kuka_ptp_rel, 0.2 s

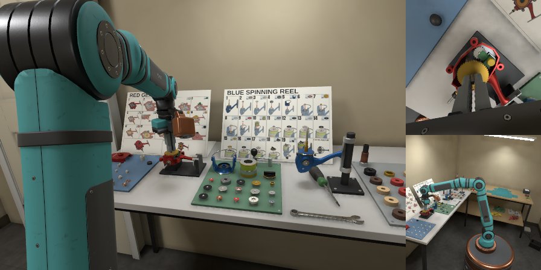R joints -15 13 95 0 72 139, 756 186 85, 0 0 -100, 83 -56 0, 6. Base. Camera -18 -216 430, 89 31 -33, 31 -95 -7

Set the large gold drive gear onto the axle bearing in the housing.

PTP_REL {A1 -0.07, A2 0.04, A3 0.26, A4 0.00, A5 -0.30, A6 0.06}
GRIP(4.2)
